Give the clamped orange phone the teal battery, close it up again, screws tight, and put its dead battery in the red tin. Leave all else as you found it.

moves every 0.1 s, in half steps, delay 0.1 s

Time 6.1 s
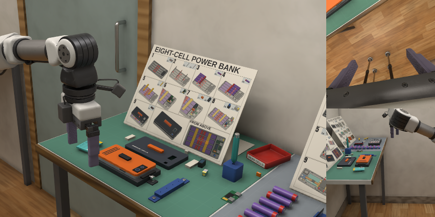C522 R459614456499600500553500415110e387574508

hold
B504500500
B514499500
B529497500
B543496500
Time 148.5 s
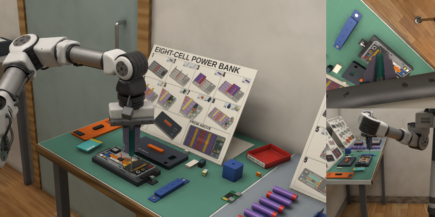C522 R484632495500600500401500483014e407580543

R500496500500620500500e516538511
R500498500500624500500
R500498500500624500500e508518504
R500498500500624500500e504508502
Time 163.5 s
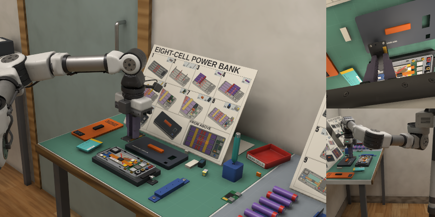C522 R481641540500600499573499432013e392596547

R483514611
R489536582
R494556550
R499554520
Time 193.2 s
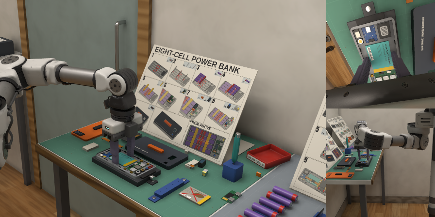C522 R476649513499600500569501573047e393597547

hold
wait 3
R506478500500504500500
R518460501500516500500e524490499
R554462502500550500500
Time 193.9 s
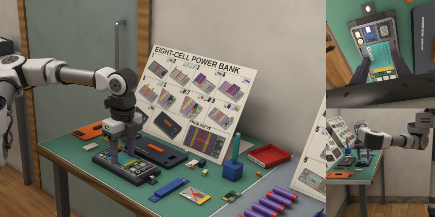C522 R477648513499600500569501572051e393597547

R588482504500582500465
R610496505500600500500
R612500505500604500500
R612498505500606500500
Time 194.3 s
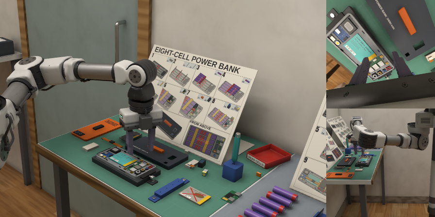C522 R492643513499600499595501532051e409598547

R612500507500606498500e601496476
R610506505500604498500e589484472
R602512506500596496500
R574526505502568498500
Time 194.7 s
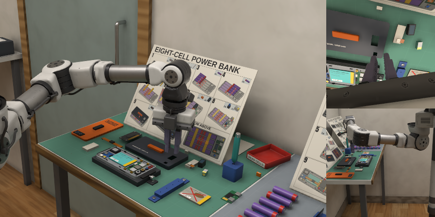C522 R514643514498600499592501460016e429598543

R542540504502538498500
R516532501
R504512500500504498500
hold
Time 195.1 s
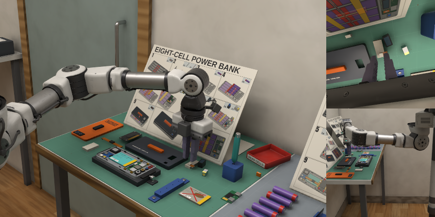C522 R524649515499600499573500432016e438601540

hold
hold
R502516500500502500500
R502528500500504500500
R502526500
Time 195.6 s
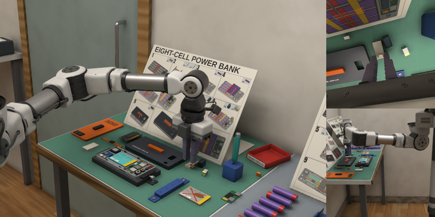C522 R525651515499600499572500431016e438601540

hold
hold
R500500500500500500484
hold
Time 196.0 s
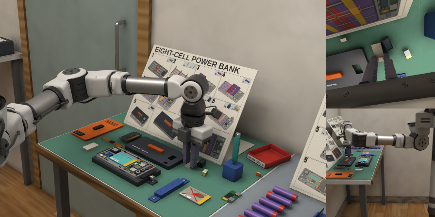C522 R525653515499600499572500430016e438603540

hold
hold
hold
hold
R496474500
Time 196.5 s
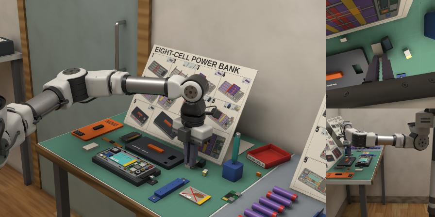C522 R525653515499600499572500430008e438603540

R486450497
R454444494
R420460491500498500500
R394480488
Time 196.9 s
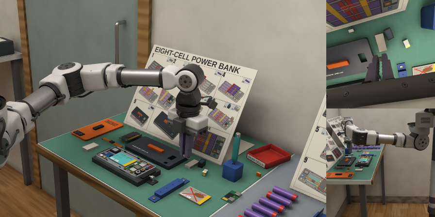C522 R519645514500600500572500430008e435599541

R383492485
R377500485500498502500
R381502485
R404512488
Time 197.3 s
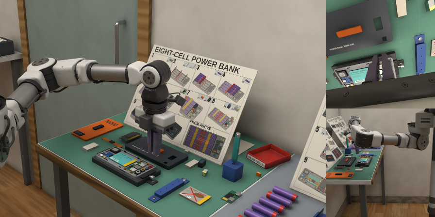C522 R496643511500600500573500432008e416598547

R432518491
R464516494
hold
hold
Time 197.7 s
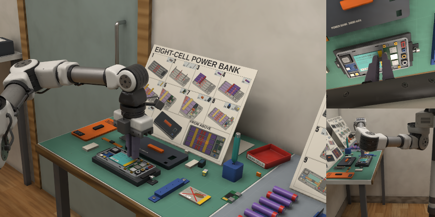C522 R484645510500600500573500432008e403600548

hold
R500512500
R500522500498498500500
R502526502
